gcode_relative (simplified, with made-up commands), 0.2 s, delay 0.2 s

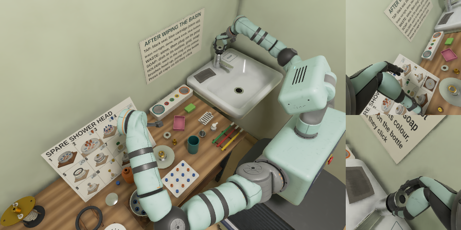R 696 -360 203, -1 -1 -100, 99 17 -1, 33, tips 10 13 104, 24 59 105, 4 59 105. L 518 383 314, 0 0 -100, -94 34 0, 81, tips 13 10 103, 18 -89 104, 3 -90 105. Base. Camera 100 564 968, 45 -40 -80, -69 -72 -4

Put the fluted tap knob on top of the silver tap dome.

T1 G91 G1 X-0.1 Y-0.5 Z2.3 A0.0 B0.0 C0.0 S32.2
T1 M100 (thumb) -4.5 -32.2 11.4
T1 M100 (index) 3.9 15.3 5.0
T1 M100 (middle) 0.2 16.4 7.2
T2 G91 G1 X0.4 Y-0.4 Z-0.1
